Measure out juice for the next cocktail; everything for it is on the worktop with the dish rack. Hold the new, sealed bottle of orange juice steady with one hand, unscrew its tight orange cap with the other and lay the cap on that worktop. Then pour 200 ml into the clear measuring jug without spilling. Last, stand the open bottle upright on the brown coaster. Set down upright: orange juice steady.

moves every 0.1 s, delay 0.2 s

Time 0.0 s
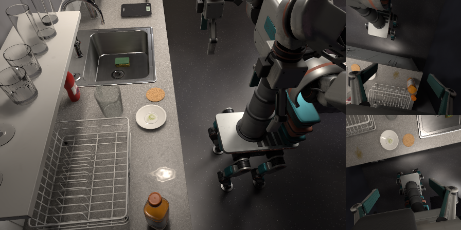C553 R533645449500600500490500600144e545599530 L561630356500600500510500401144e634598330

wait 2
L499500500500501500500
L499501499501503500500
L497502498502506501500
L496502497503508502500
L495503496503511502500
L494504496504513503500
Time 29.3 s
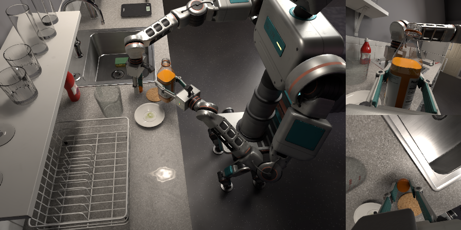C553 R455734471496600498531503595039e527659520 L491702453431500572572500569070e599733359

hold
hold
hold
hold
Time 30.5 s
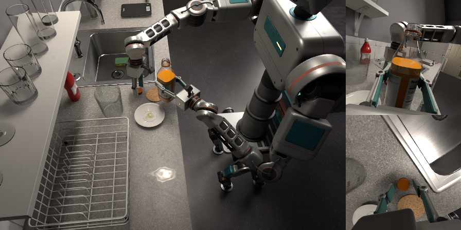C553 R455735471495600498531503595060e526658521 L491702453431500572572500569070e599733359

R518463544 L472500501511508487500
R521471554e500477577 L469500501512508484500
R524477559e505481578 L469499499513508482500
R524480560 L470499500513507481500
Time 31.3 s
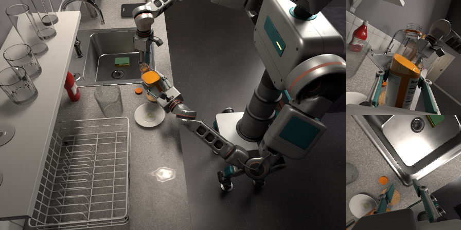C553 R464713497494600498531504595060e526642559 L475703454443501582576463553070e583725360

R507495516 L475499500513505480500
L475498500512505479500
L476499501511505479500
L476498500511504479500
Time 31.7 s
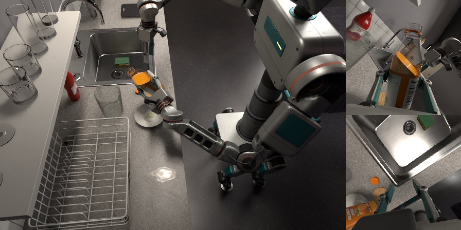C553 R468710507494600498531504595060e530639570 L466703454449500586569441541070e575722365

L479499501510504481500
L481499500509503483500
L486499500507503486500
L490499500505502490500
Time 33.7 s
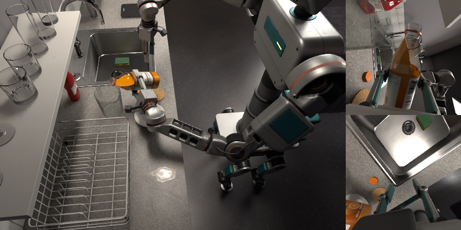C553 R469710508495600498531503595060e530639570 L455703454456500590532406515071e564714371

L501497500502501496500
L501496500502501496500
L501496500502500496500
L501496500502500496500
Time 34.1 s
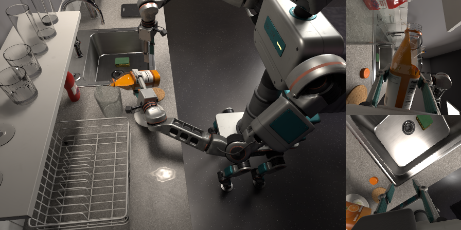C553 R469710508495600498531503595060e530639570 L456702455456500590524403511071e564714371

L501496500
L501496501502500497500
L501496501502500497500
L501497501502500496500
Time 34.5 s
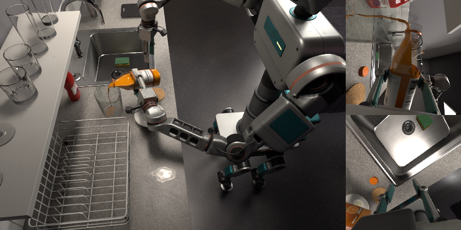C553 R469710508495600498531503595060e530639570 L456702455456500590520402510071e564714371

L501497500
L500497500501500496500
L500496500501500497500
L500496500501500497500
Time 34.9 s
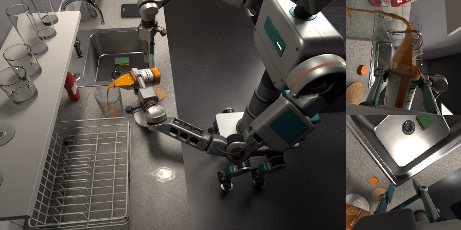C553 R469710508495600498531503595060e530639570 L456701455457500590517402508071e564714371

L501496500502500497500
hold
L501497500502500497500
L500497500
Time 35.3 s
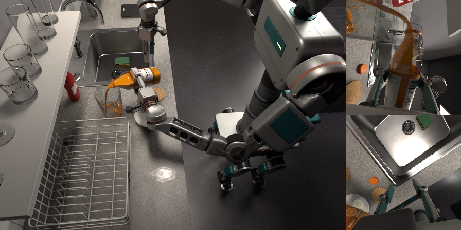C553 R469710508495600498531503595060e530639570 L456701455456500590514401507071e564713370

L500496500501500498500
L500496500501500498500
L501497500501500498500
L501497500501500498500
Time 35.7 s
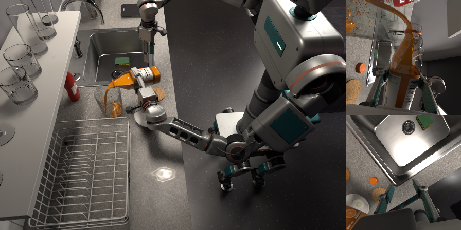C553 R469710508495600498531503595060e530639570 L456700455456500590512401505071e564713370

L501498500501500498500
L500498500
L500498500501500498500
hold
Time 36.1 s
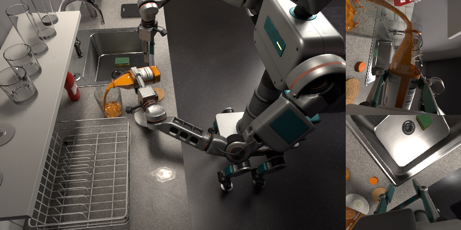C553 R469710508495600498531503595060e530639570 L456700455457500590510401505071e564713370

hold
hold
hold
hold
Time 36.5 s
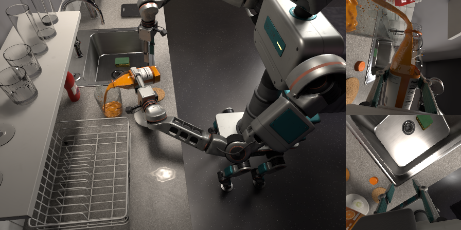C553 R469710508495600498531503595060e530639570 L456700455457500590509400504071e564713370

hold
hold
hold
hold
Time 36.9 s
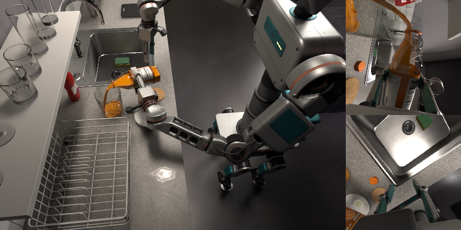C553 R469710508495600498531503595060e530639570 L456700455457500590509400504071e564713370

hold
hold
hold
hold
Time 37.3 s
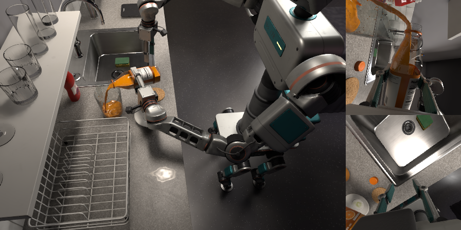C553 R469710508495600498531503595060e530639570 L456700455457500590509400504071e564713370

hold
hold
hold
L500499500499500502500
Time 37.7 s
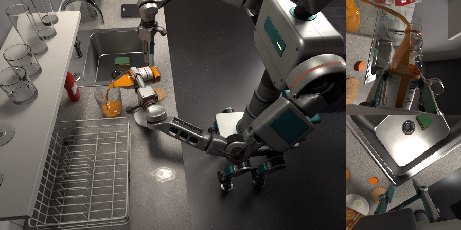C553 R469710508495600498531503595060e530639570 L456700455457500590509400504071e564713370

L500502500498500505500
L500505500496500509500
L500507499494500513500
L499508499492500516500
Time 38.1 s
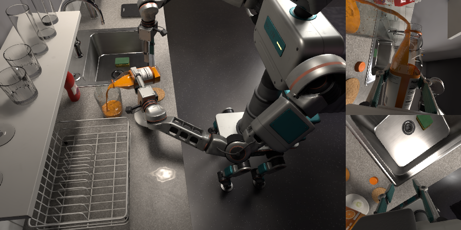C553 R469710508495600498531503595060e530639570 L456700455456500590510401505071e564713370

L498507499492500517500
L497507499492500517500
L496505498492500517500
L497505498492500517500
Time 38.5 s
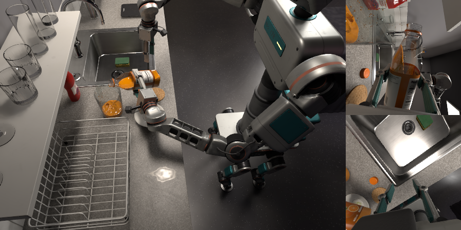C553 R469710508495600498531503595060e530639570 L455703454457500590526404513070e564714371

L498505499492500517500
L499506499493500516500
L499505500494500513500
L499503500496500509500
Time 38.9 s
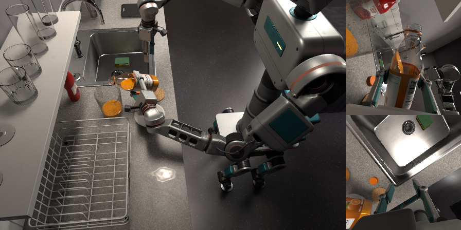C553 R469710508495600498531503595060e530639570 L454705454457500590544413522070e564714372

L500501500
hold
hold
hold
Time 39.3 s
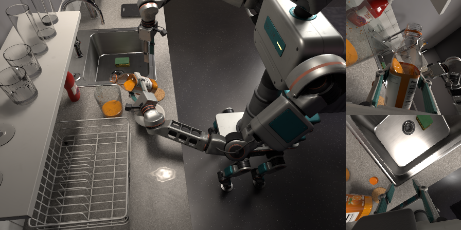C553 R469710508495600498531503595060e530639570 L454707454457500590555421526070e564714373

hold
hold
hold
hold
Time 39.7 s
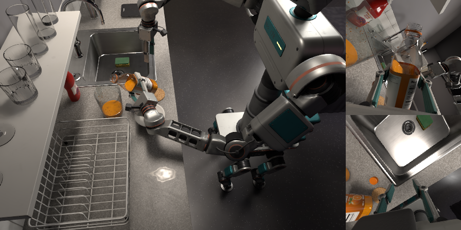C553 R469710508495600498531503595060e530639570 L454707454457500590555421527070e564714373

hold
hold
hold
hold
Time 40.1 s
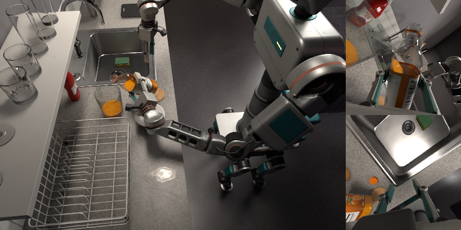C553 R469710508495600498531503595060e530639570 L454707454457500590555421527070e564714373

hold
hold
hold
L501498500499500502500
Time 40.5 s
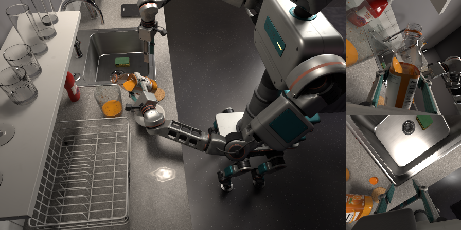C553 R469710508495600498531503595060e530639570 L454707454457500590555421527070e564714373

L503497501498500505500
L505496503496500509500
L507495504494500512500
L509493506492500516500
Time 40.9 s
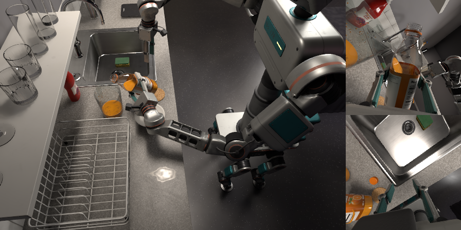C553 R469710508495600498531503595060e530639570 L454707454457500590557423528070e564715373

L511493507491500519500
L512492507491500520500
L513493508491500521500
L515493509491500521500
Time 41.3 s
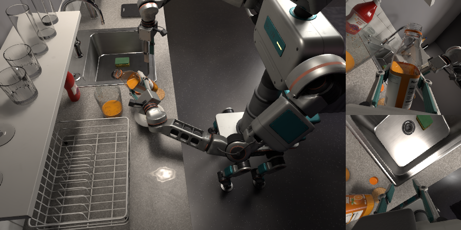C553 R469710508495600498531503595060e530639570 L457705456456500590568435533070e565716372

L517494511490501521500
L520495513490501521500
L523497514490501521500
L526503516491500521500
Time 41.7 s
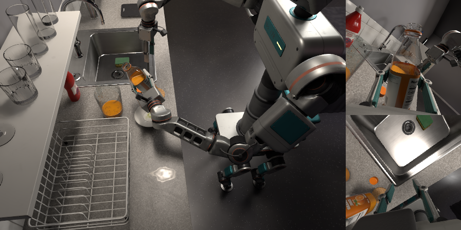C553 R469710508495600498531503595060e530639570 L461704458456500590581457540070e568718371

L528507517491500520500
L526512517492500518500e518518503
L523515515493500514500
L518516511495501510500
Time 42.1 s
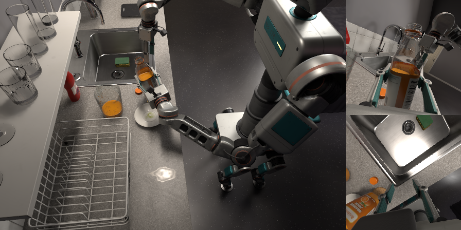C553 R469710508495600498531503595060e530639570 L469704463456500590588482543070e572721370

L513515508497501507500
L508514504
L504513503
L501509501500500501500
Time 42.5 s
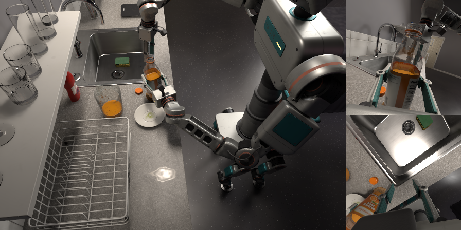C553 R469710508495600498531503595060e530639570 L475709467456500590590497544070e577726371

L500505500
hold
hold
hold
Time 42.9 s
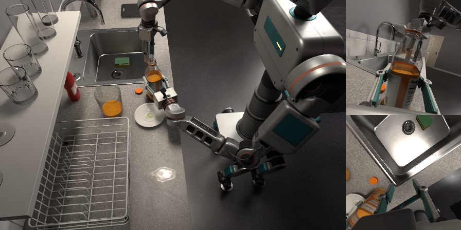C553 R469710508495600498531503595060e530639570 L476713468457500590590499543070e579728372

L500501500499500500537
hold
hold
hold
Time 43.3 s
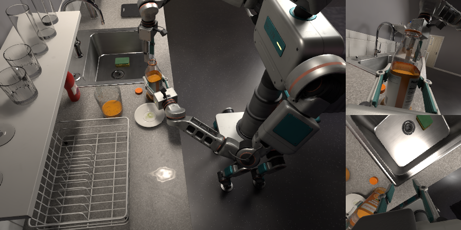C553 R469710508495600498531503595060e530639570 L476713468457500590590500543071e579728372

hold
hold
hold
hold
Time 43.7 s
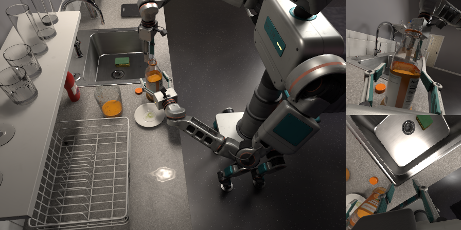C553 R469710508495600498531503595060e530639570 L476713468457500590590500543108e578728372

L501500499
L503500494
L506499487
L511499476
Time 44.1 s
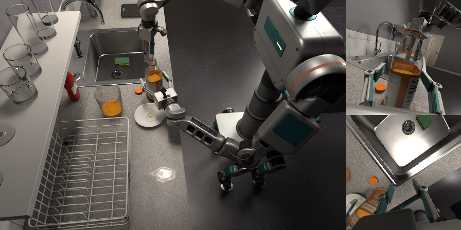C553 R469710508495600498531503595060e530639570 L476713468457500590590500543108e579728372

L516498467
L521496457
L523493451
L522488453
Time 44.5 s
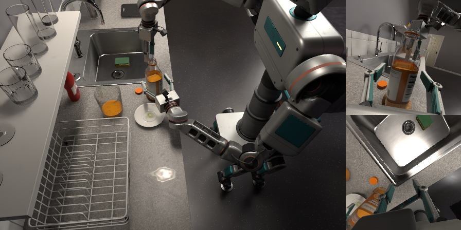C553 R469710508495600498531503595060e530639570 L479713462456500590590500544108e582728367

L519483460
L514482471
L510485480
L506490489
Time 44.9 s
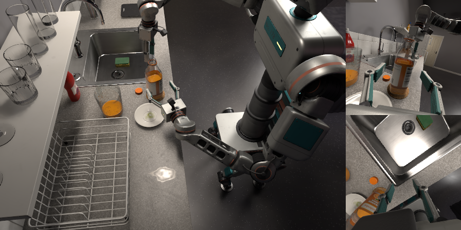C553 R469710508495600498531503595060e530639570 L486710447456501590590500544108e590727356

hold
hold
hold
L500500500
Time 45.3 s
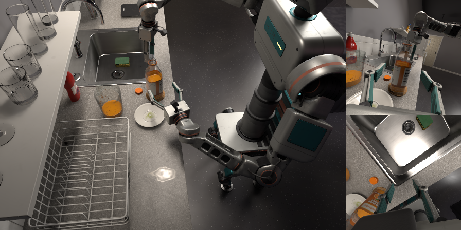C553 R469710508495600498531503595060e530639570 L488706442456501590590500544108e592725351

hold
hold
hold
hold
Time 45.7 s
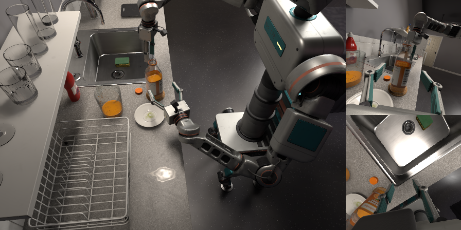C553 R469710508495600498531503595060e530639570 L488706442457500590590500543108e592725351

hold
hold
hold
hold
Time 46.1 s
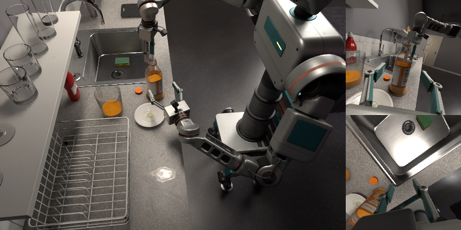C553 R469710508495600498531503595060e530639570 L488706442457500590590500543108e592725351

hold
hold
hold
hold
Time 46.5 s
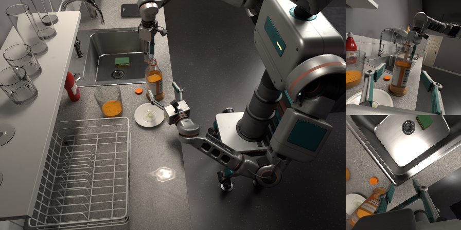C553 R469710508495600498531503595060e530639570 L488706442457500590590500543108e592725351

hold
hold
hold
hold
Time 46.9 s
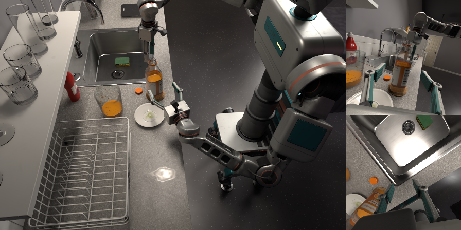C553 R469710508495600498531503595060e530639570 L488706442457500590590500543108e592725351

done
